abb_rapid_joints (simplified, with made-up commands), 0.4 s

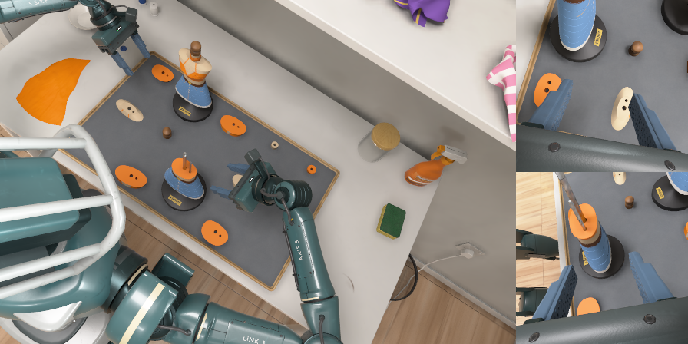R joints 123 75 -112 122 -44 62 -51, 362 -178 227, 1 71 -70, 100 -2 -1, 61. L joints 108 51 -111 82 -46 69 -68, 528 215 167, 1 -58 -82, -100 -3 0, 66. Torso joints 327. Base. Camera 56 -276 1074, 40 4 -92, 52 -84 18
T_ROB_R: MoveAbsJ [123.0,75.4,-112.5,121.7,-44.2,62.4,-51.0], v10, fine, tool0;
T_ROB_R: g_MoveTo 60.8;
T_ROB_L: MoveAbsJ [107.9,51.0,-110.9,81.6,-45.6,69.4,-67.6], v10, fine, tool0;
T_ROB_L: g_MoveTo 65.6;
Set_torso [327.0];
Set_base [0.0,0.0,0.0];

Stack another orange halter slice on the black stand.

T_ROB_R: MoveAbsJ [123.0,75.4,-112.5,121.7,-44.2,62.4,-51.1], v10, fine, tool0;
T_ROB_L: MoveAbsJ [98.1,36.1,-111.6,57.2,-43.6,72.0,-80.2], v300, fine, tool0;
